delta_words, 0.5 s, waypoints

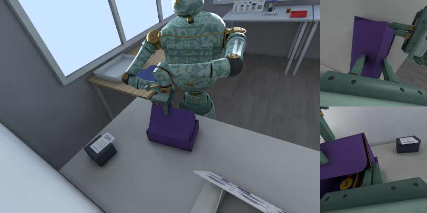R -123 620 655, -38 17 -91, -92 -1 39, 2. L -45 555 610, -3 100 -6, 39 7 92, 45. Base. Camera 1508, -10 65 75, 99 15 0

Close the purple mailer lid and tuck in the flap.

R near 1 tipaway 0 close 2 L left 4 down 12 near 13 tipaway 0 B500500500
